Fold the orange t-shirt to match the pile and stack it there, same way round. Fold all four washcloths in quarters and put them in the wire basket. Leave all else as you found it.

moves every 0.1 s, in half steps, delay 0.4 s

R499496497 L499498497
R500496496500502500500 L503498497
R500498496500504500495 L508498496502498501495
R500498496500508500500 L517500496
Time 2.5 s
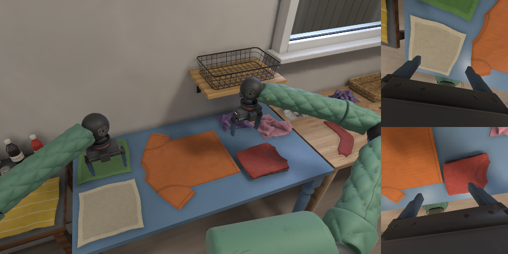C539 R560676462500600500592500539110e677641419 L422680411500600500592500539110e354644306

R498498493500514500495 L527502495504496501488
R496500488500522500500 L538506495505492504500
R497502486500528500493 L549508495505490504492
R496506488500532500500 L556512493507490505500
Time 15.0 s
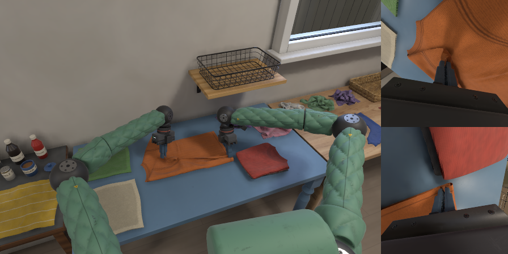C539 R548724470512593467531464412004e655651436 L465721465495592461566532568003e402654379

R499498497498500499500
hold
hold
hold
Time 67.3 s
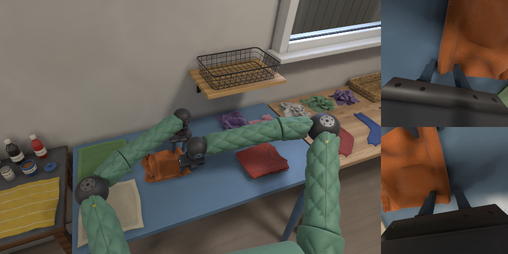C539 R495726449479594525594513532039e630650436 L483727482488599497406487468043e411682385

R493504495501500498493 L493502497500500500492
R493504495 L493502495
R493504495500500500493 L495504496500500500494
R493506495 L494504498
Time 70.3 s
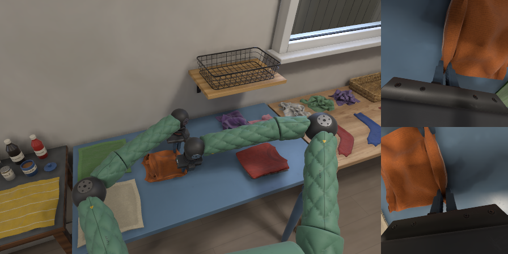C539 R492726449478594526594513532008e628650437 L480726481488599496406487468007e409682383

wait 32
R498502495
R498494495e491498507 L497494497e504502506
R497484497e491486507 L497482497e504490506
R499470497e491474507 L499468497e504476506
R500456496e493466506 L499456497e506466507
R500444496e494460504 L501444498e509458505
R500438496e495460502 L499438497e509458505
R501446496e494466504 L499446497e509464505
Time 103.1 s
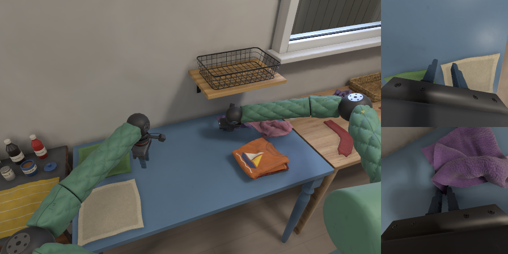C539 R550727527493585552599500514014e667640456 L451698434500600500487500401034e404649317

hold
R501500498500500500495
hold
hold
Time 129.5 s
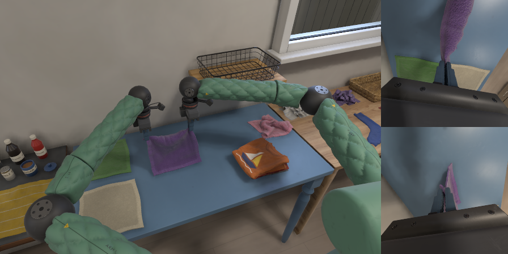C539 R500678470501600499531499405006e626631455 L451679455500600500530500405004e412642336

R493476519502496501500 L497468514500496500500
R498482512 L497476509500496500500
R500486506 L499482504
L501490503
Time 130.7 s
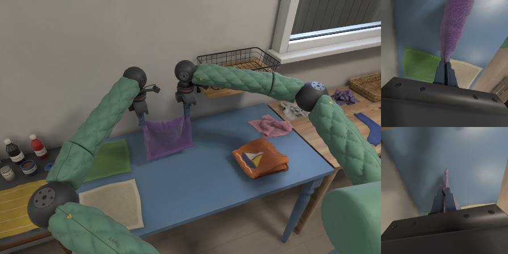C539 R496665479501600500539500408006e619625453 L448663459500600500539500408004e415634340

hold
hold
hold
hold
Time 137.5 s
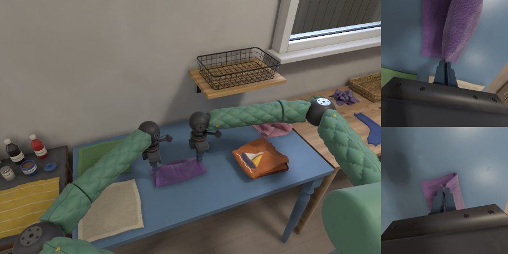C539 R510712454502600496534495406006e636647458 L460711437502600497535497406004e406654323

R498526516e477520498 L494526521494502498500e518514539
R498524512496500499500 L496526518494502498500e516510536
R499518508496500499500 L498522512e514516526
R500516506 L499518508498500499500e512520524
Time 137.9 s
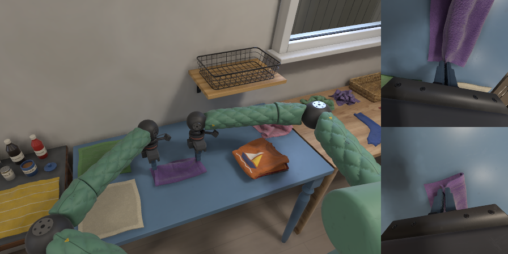C539 R509717458504599491533490406006e633651458 L457716444503600492533491406004e409657330

R500508504 L500508504498500499500
R504510500498502499500 L501508503
R502498501
L503498499498500499500
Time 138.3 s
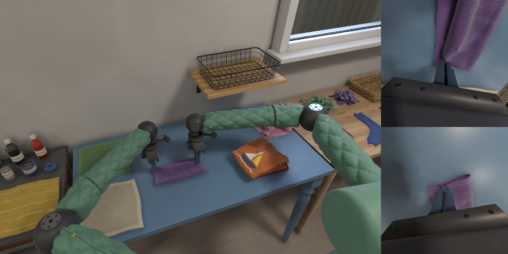C539 R508722461505599488532487406006e631654458 L456722448505599488532488406004e411659334

hold
hold
R502498501 L501496503500500500510
R500498504500500500509 L500496504
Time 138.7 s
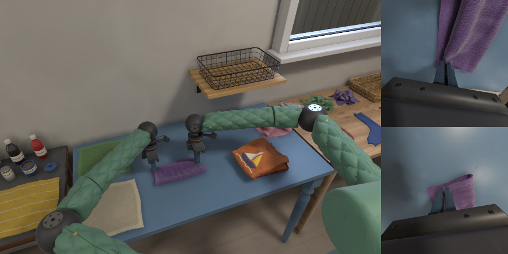C539 R508724462505599487531486406006e631654458 L456724448505599488532487406004e411659336

R499498508 L500496506
R498496512500500500509 L499496508500500500508
R497496514 L498496510
R497496514 L498496512
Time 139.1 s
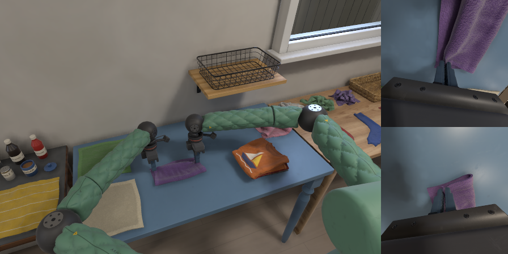C539 R508724462505599487531486406006e630655458 L456724449505599487532486406003e412660336

R496498518 L497496514
R494498523500500500504 L496498516499500502504
R493498525 L496498518
R493496525 L496498518
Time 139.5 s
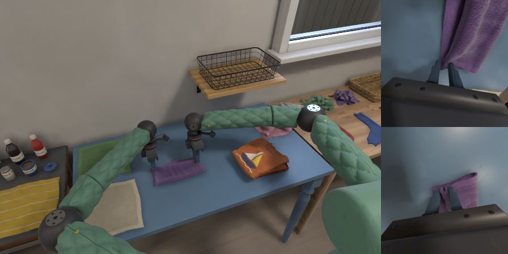C539 R507724465506599487531486406023e629655458 L455724451505599487532486406020e412660337

R495496519501496503500 L496496518
R497492514503492503505 L496492516500500500504
R499480508505484504500 L497482514
R500468506509476505503 L497470514
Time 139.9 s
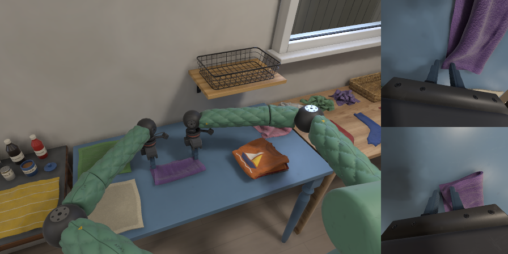C539 R505725469506599487531486406027e627655457 L454724454505599487532486406024e414660340

R501464503508474507500 L498464512e512488519
R502464501508472507500 L498462510502500501500
R503474499506470507500 L497466503
R501488496502466505504 L495474496504498501503
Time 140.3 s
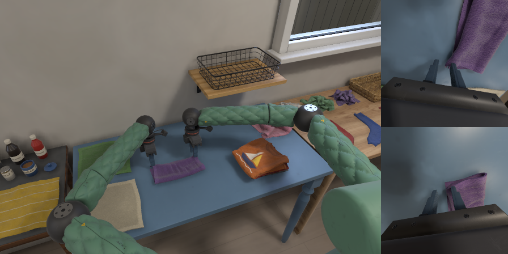C539 R504723473505599489538488408032e626654457 L453723458505599486532486406028e415660343

R505494493502464505500 L486476491506498502500
R506494489502464505500 L480478486506498502500
R508494484502464505500 L473478479506498502500
R510494485500462504504 L466480477506498502500
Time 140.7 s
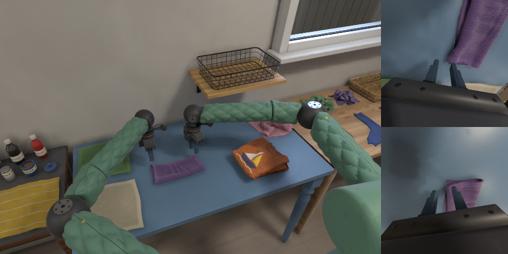C539 R504717473502600495556495418035e628650457 L452716460505599487532486406028e416656344

R511496483501464503500 L461482473506498502500
R510496480500464504500e493512502 L456482469503496503500e486496474
R510496478502462505500e504510501 L452482467503496503500e486492474
R512496479502462505503 L449482466506498502503
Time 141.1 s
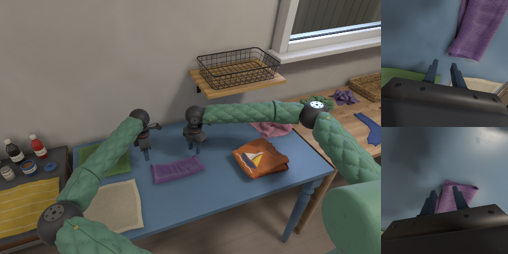C539 R504716471499600497579499438043e631651458 L446712456504600492534491406031e413655339

R512494479500464504500 L447482463506498502500
R510498480500464504500 L446486461505498504500
R509498482502462505500 L446486463505496504500
R508498484502464505500 L447486463504496501500
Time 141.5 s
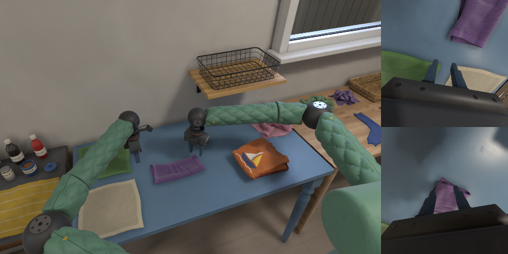C539 R506716467497600497591502460043e634651458 L437709451502600495536494407031e409653330

R509498486501466503500 L449486460502496501500e488500468
R509502488501466503503 L448488457502494501500e491498467
R506506489501466503500 L443488451500492500500e491500462
R508512490501468503500 L442490449500492500500e491506462
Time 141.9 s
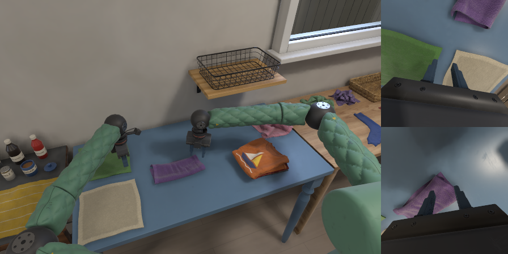C539 R508716463494600498599506490046e638652458 L424706443500600499538499408034e404652319

R505512491501472503500 L444488449500494500500e492504463
R505512491501476503500 L451490454500494500500e494504470
R505508493502480501500 L464492465e497502480
R505502498502488501500 L478494479499496502500
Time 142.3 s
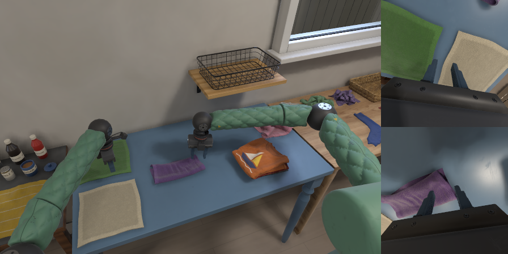C539 R509717461493600497599508515049e640653458 L411704433500600500543500410034e401652307

R503500499 L493496491
L500496496
hold
hold
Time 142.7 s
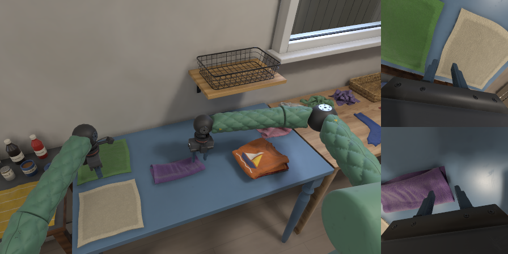C539 R510720459492600497595508530049e641655458 L402703425501600500546500411034e399651298

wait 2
R500502500500500500497
R497514501
R495524502
R494528504
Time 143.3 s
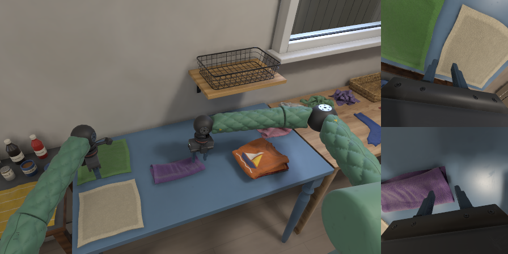C539 R510720459492600497594509532049e641655458 L401703424500600500547500412034e399651296

R497522503
R499512502
R502506501
R503506499
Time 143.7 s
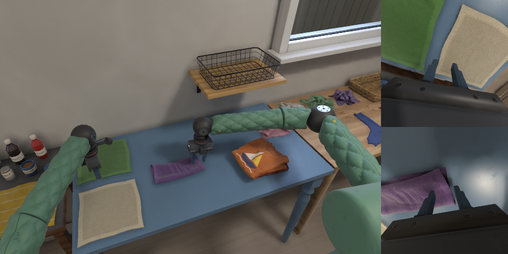C539 R509723460492600497594509532046e640657458 L401703424500600500547500412034e399651296

R503506499
hold
R501504498
hold
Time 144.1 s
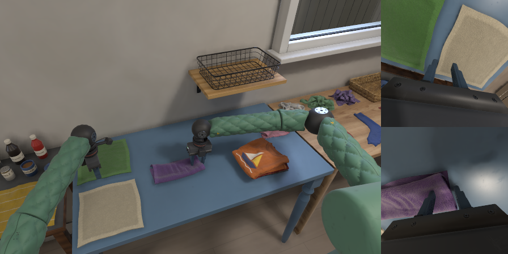C539 R508727460492600497594509532046e639659458 L401703424500600500547500412034e399651296

R499504497500500500493
R499504497
R497504497500500500486
R497504497
R500504496499500497492
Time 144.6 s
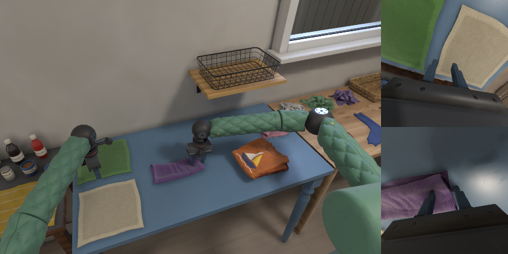C539 R508727460492600497594509532046e639659458 L401703424500600500547500412034e399651297

R498504495
R498506495501500498494
R498504495
R498504495500498500493
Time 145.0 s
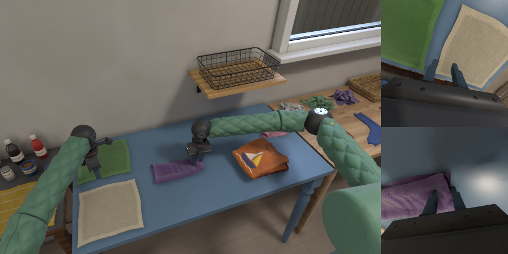C539 R507727460491600497594510532032e638659458 L401703424500600500547500412034e399651297

hold
R498506495500500500495
R496504494
hold
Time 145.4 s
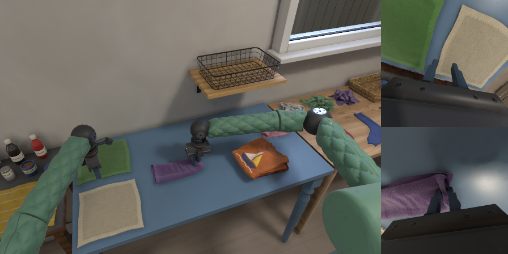C539 R506727460492600497594509532013e637659458 L401703424500600500547500412034e399651297

hold
R501504498
hold
hold
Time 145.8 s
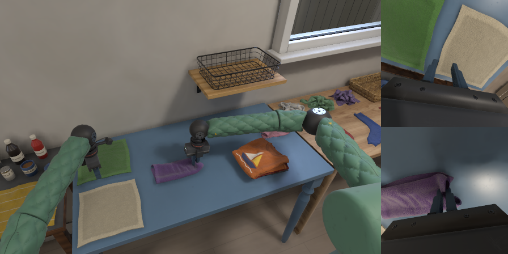C539 R505727459491600497594509533008e636659458 L401703424500600500547500412034e399651297

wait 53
R503494499501500498500
R501490498501500496500
R498478495502500494500
R496466494503500493500
R491454495503500491500
R486456493503500491500
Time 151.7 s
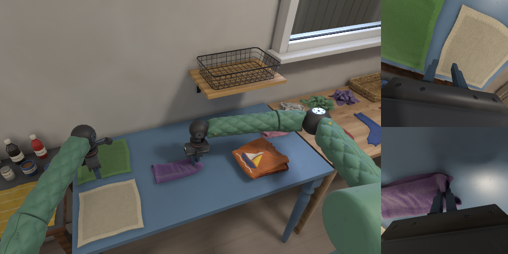C539 R505726459492600497594509533008e635659458 L401703424500600500547500412034e399651297

R480456490503500491500
R476460489504500489500
R473464488504500489500
R468468488503500491500
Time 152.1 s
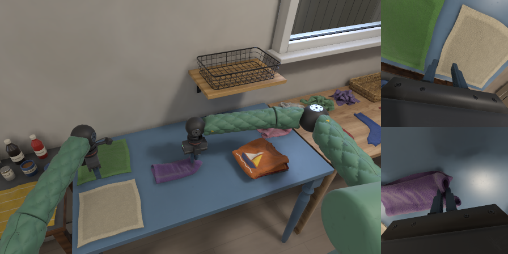C539 R503721459498600499594503533008e631654458 L401703424500600500547500412034e399651296

R465472485503500491500
R463474484503500491500
R463480484505500491500
R463484484505500491500
